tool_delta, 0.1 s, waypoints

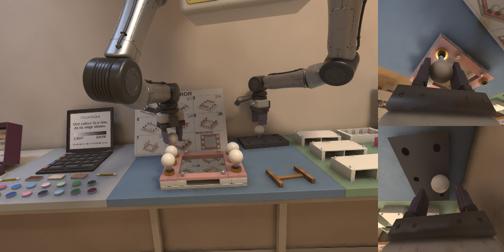R 314 259 1051, 0 100 0, -13 0 99, 60. L -83 248 829, 0 100 0, 92 0 40, 43. Base. Camera 361, -2 24 97, 100 8 0

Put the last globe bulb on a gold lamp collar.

R500500500500499500500 L500500501500499502498 B500500500
